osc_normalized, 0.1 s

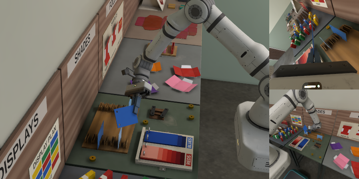R 586 -3 146, 2 82 -57, 77 -37 -52, 2. Base. Camera 413 1366 1067, 11 -85 -51, -99 -16 5

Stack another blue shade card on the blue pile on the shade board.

[-0.077, -0.011, -0.006, 0.061, 0.070, -0.074, 1.00, 0.000, 0.000, 0.000]
